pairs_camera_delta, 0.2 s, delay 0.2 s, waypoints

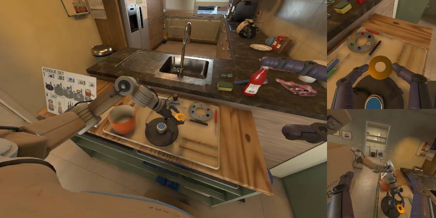R 173 -31 168, -94 -18 28, 31 -77 56, 126, tips 0 -74 146, 0 74 147. L 83 43 585, 69 39 61, 21 70 -69, 52, tips 0 32 146, 0 -37 147. Base. Head 22 45. Camera 586, 0 -70 -71

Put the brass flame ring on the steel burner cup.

R: position x=-1 y=+0 z=+0 rotation rx=+0.0 ry=+0.1 rz=+0.0 | L: position x=-84 y=+25 z=+30 rotation rx=-0.5 ry=+3.5 rz=+3.5 grip=-15 thumb thumb_x=+0 thumb_y=-5 thumb_z=-1 index index_x=+0 index_y=+9 index_z=-1 | base forward=+0 left=+1 turn_left=+0.0 | head pan=+0.1 tilt=-0.2
